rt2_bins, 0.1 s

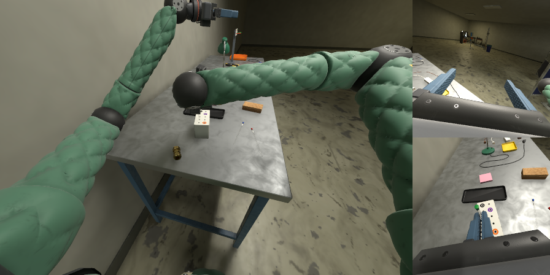R 647 81 152, 81 3 -59, 3 -100 0, 4. L 907 -17 428, 40 -91 -7, -91 -40 -4, 110. Camera 149 8 410, 76 6 -65, 8 -100 0

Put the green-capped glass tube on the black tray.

0 128 128 134 128 128 128 241 128 128 128 128 128 128 0
